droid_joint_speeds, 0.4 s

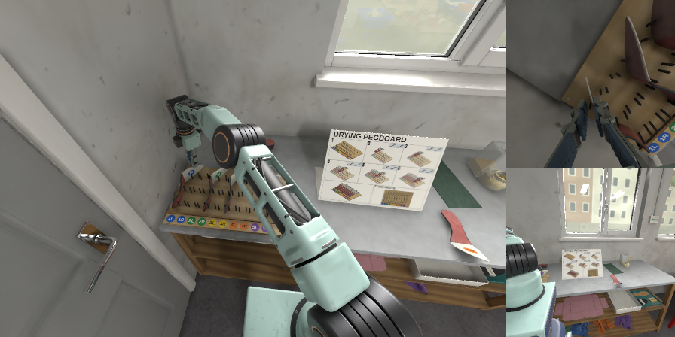R joints -33 76 21 34 -20 68 -93, 581 464 106, 4 7 -100, -67 -74 -8, 13. Torso joints 410. Base. Head 6 49. Camera -2 143 763, 66 7 -75, 10 -99 0

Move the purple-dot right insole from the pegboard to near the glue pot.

[0.59, -0.55, 0.18, 0.98, 0.16, -0.32, -0.29, 0.83, 0.000, 0.000, 0.000, 0.000, 0.00, 0.00]
